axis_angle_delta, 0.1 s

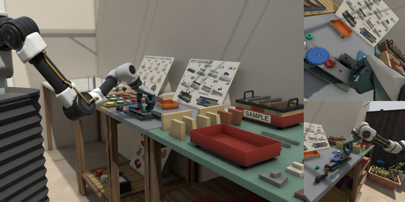R 512 -436 51, 1 0 -100, 80 -59 0, 13, tips 15 32 124, 24 59 125, 6 61 125, -10 40 63, -21 39 57. Base. Camera -785 -1014 386, 90 38 -20, 38 -92 -1

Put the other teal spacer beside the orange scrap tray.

position: 0.0 0.0 0.2; gripper: 0.0; thumb: 0.1 0.6 -0.1; index: -0.1 -0.3 -0.1; middle: 0.0 -0.3 -0.2; ring: 0.0 0.0 -0.2; little: 0.1 0.0 -0.2
base: 0.0 0.0 0.0
